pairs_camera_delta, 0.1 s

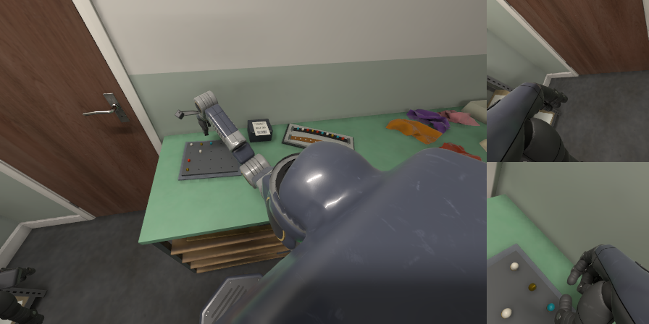R -188 -146 800, 0 67 74, -38 -69 62, 6, tips 18 32 107, 18 62 107, 7 44 74, -10 40 66, -21 39 60. L -454 285 346, 0 67 75, 76 48 -43, 96, tips 15 12 123, 21 -106 124, 4 -106 125, -13 -107 122, -28 -104 102. Base. Head -50 48. Camera 598, 0 -67 -75

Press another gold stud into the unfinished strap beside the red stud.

R: position x=-27 y=+21 z=+24 rotation rx=+0.1 ry=-0.6 rz=-0.7 grip=+1 thumb thumb_x=+0 thumb_y=+0 thumb_z=+0 index index_x=+0 index_y=-1 index_z=+0 middle middle_x=+0 middle_y=+0 middle_z=+0 little little_x=+0 little_y=+0 little_z=+0 | L: position x=+0 y=+0 z=+0 rotation rx=-0.1 ry=+0.0 rz=+0.0 | base forward=+0 left=+0 turn_left=+0.0 | head pan=+0.1 tilt=+0.0
